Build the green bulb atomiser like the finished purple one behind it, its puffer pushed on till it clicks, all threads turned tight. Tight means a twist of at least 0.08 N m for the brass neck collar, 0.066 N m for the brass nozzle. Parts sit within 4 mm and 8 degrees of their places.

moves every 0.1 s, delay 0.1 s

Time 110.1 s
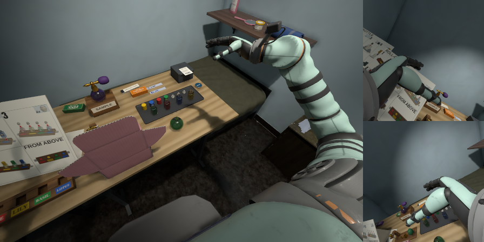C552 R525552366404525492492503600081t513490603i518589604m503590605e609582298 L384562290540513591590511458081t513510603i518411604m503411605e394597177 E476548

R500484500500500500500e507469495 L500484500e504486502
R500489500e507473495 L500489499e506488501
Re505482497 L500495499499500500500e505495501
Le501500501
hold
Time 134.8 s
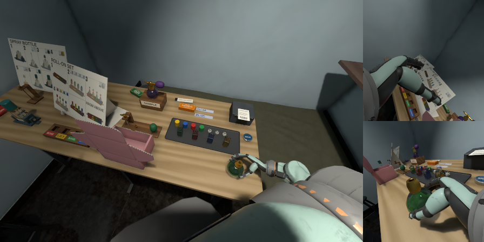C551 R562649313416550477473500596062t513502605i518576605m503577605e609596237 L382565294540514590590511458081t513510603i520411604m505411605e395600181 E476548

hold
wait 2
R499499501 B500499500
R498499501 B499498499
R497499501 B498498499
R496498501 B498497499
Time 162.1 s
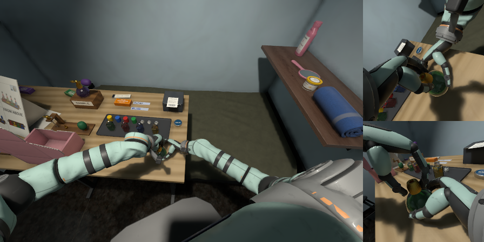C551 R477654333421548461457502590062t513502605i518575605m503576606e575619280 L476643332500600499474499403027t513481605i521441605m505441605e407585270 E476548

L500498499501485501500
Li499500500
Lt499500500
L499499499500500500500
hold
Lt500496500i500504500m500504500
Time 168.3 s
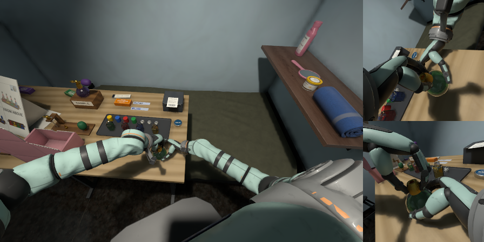C551 R477654333421548461457502590062t513502605i518575605m503576606e575619280 L477644332498600499440498420020t512476604i520444605m505444605e406581272 E476548

L498498501500542499500t503483495
L499498501500543500500m500510497
L500499500500548499500
L500499499499551499500
L500499499499552499500
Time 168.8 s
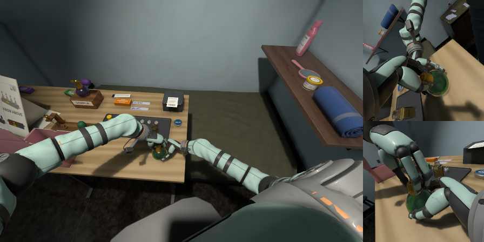C551 R477654333421548461457502590062t513502605i518575605m503576606e575619280 L476643332499600501400499495019t514476604i521444605m504445605e410575278 E476548

L501498499499540499500
L501498498500520500500
Lt498483494i498510497m501507497
hold
hold
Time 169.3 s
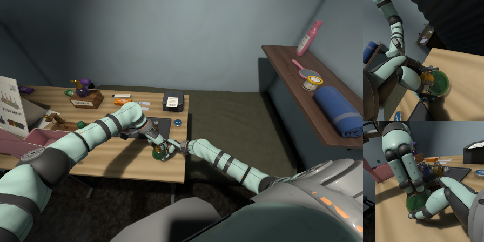C551 R477654332421548462457502590062t514502605i518575605m503576606e575619280 L476643332500600501408500540019t516477604i520445605m505445605e425577282 E476548

Lt499491498i499505499m500504499
L500498498500501500500t501500500i501500500m499501500
Lt501501500i500499500m499500500
L499499499500498500500t501501500i500498500m500499500
L499499499500478501500t500501500i500497500m500498500
L499499499500457501500t500502500i500497500m500497500
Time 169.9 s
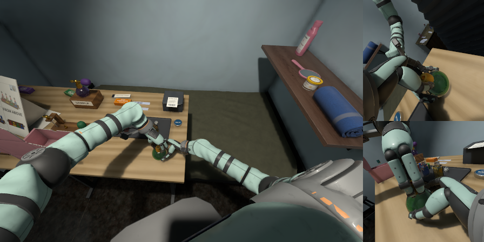C551 R477654332421548462457502590062t513502605i518575605m503576606e575619280 L476643332500600501408500539023t516479605i520443606m504444606e425577282 E476548

L498498498500449500500e456491486
L498498498500449499500
L500498499501454499500t499500500
L501499497501459499500e487490496
L502499496500459499500t498500500m501499500e491523484
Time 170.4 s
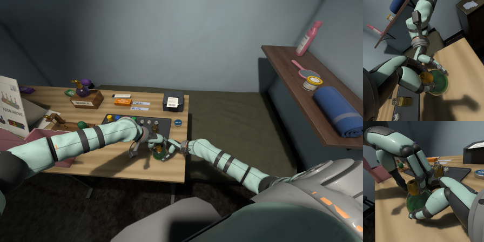C551 R477654333421548461457502590062t513502605i518575605m503576606e575619280 L476644332498600500411498455028t516481605i520440606m504441606e407570278 E476548

L501499498500453499500e499541480
L499498501501449500500
L499497501502448501500
L499498500502457501500
L500498499502478501500t499500500
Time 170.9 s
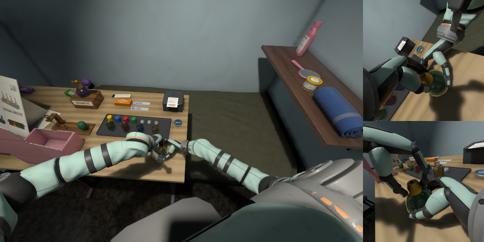C551 R477654333421548461457502590062t513502605i518575605m503576606e575619280 L477644332500600498478498403028t514481605i520440606m505440606e409586271 E476548

L500499499501494501500
hold
hold
hold
Lt500498500i500503500m500503500
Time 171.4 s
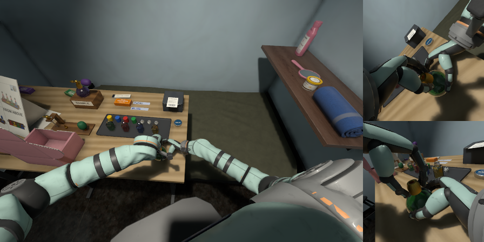C551 R477654333421548461457502590062t513502605i518575605m503576606e575619280 L476644332500600500497500400028t513481605i520440606m505440606e412590270 E476548

L499498499500501500500t500495500i500506500m500506500
Li500506500
L500499499500501500500t499495500i500502500m500506500
L500499499t500494498i499504498m500503498
L499499499500501500500t501483495i498509497m500508496
Lt503474490i498514496m499512494
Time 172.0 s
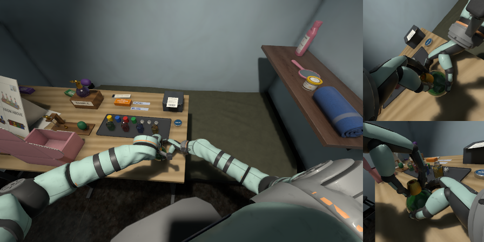C551 R477654333421548461457502590062t513502605i518575605m503576606e575619280 L476643332500600500496500400022t513478605i520444606m505444606e412590270 E476548

L500498499500501500500t503473489i498515495m499513494
L500498499500502500500t503473489i498515495m499514494
hold
L499498499500503499500
L500498499500506500500
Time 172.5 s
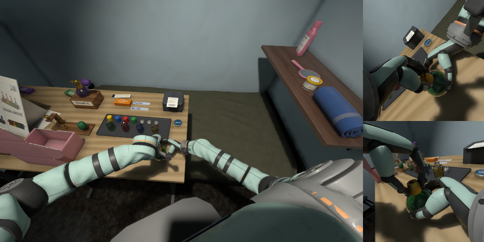C551 R477654333421548461457502590062t513502605i518575605m503576606e575619280 L476644332500600500493500400019t513476604i521445605m505445605e411590270 E476548

L500498499500509500500
L500498499500511500500
L500498499500512500500
L500498499500512500500
L500498499500512499500
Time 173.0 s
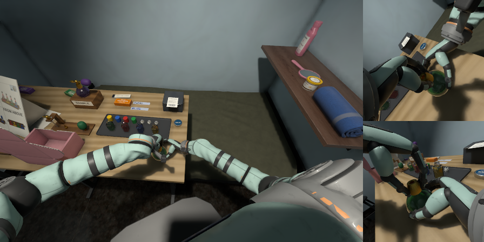C551 R477654333421548461457502590062t513502605i518575605m503576606e575619280 L476644332499600500476500403018t515476604i520445605m504446605e409587270 E476548

L500498499500512499500
L500498499500513500500
L501498499500513500500t498474489m501512495
L501498499500512500500
L500498499500511500500
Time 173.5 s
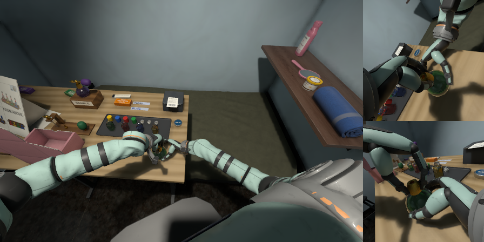C551 R477654333421548462457502590062t513502605i518575605m503576606e575619280 L476644332500600500454500411018t517476604i520445605m504446605e406583271 E476548

L501498498500507500500
hold
hold
L500498499500500500500t496474489
hold
hold
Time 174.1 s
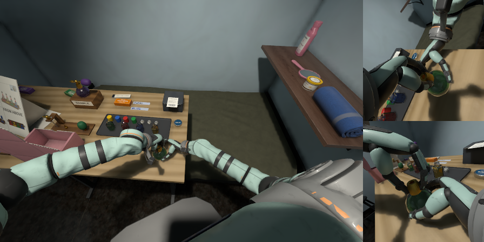C551 R477654333421548462457502590062t513502605i518575605m503576606e575619280 L476644332499600500446500416018t516476604i520445605m505446605e405580272 E476548

hold
Lt497477491i498513496m500510496
Lt498490497i499505498m500504498
Lt500501500i500499500m500499500
Rt500530497m502491499 Lt500501500i500499500
Lt500501500i500498500m500498500
Lt499502500i500498500m500498500
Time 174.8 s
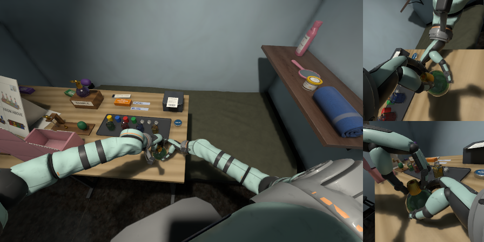C551 R477654333421548462457502590062t513502605i518575605m504576606e575619280 L476643332499600500446500416022t516478604i521443605m505444605e405580272 E476548

Lt499504500i500496500m500495500
Lt498505500m500495500
Lt498503500
Lt498501500i499499500
Lt498500500
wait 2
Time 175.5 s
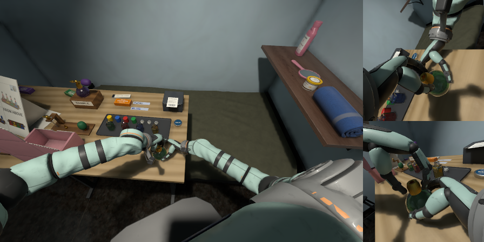C551 R477654333421548461457502590062t513502605i518575605m504577606e575619280 L476643332499600500445500416032t513483604i520439605m505438605e405580272 E476548

L500499498500501500500t500495500i500505500m500505500
L501499498t500495500
L501498499500502499500t500495500i500505500m500505500
L500498499t500496500i500506500m500506500
L499499499500501500500t500501500i500506500m500501500
Lt500496499i500503499m500503499
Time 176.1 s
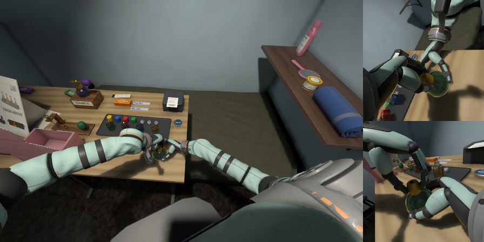C551 R477654333421548461457502590062t513502605i518575605m505576606e575619280 L476643332500600500443500418023t513479605i520444606m505443606e405580272 E476548

L500499498500501500500t501485495i499507497m500507496
L499499498500502500500t502474491i498511496m499512495
Lt502472489i498513495m499513494
L500498499500501500500i498514495m500513494
L500498499500503500500
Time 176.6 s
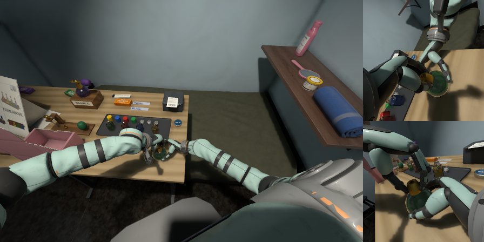C551 R477654333421548461457502590062t513502605i518575605m505577606e575619280 L476644332500600500442500419019t514476604i520445605m504445605e404580272 E476548

L500498499500506500500
L500498499500509500500
L500498499500511500500
Rt501530497m499491499 L500498499500512500500
L500498499500512500500
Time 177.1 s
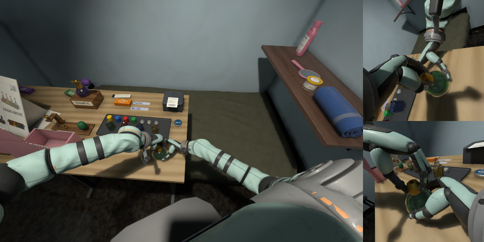C551 R477654333421548461457502590062t513502605i518575605m505576605e575619280 L476644332500600500432500427019t515476604i520445605m506445605e404577274 E476548

L500498499500512500500
L500498498500512500500
L500498498500512500500t496474489m499512495
L500498499500512499500
hold
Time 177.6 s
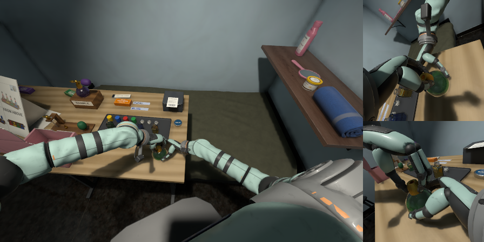C551 R477654333421548462457502590062t514502605i518575605m503576605e575619280 L476644332499600500417499444018t518476604i521446605m505446604e405573276 E476548

L500498498500503500500
Lt494475490
hold
hold
Lt493475489
hold
L500498498t492475489
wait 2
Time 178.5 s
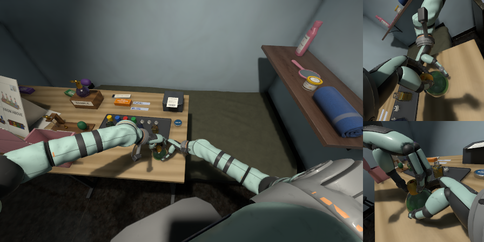C551 R477654333421548462458502591061t515502605i518575605m503576605e575619280 L476643332500600500414500449017t517475604i521446605m504445605e405573276 E476548

Rt499530497m501491499 Lt496482494i498510497m501510497
Lt497494498i499503499m500503499
Lt500501500i500499500m500499500
Lt500501500i500499500
Lt500501500i500498500m500498500
Lt499502500i500498500m500498500
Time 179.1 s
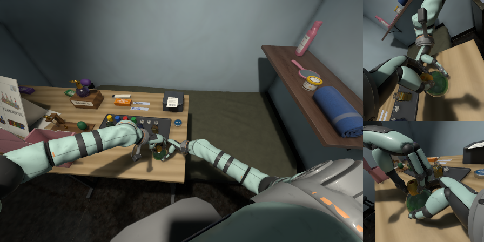C551 R477654333421548462457502590062t513502605i518575605m504576605e575619280 L476643332500600500414500449021t518477604i520444605m504443605e405573276 E476548

Lt498505500i500495500m500495500
Lt496506500m501495500
Lt496504500i500497500m501497500
hold
Lt498500500
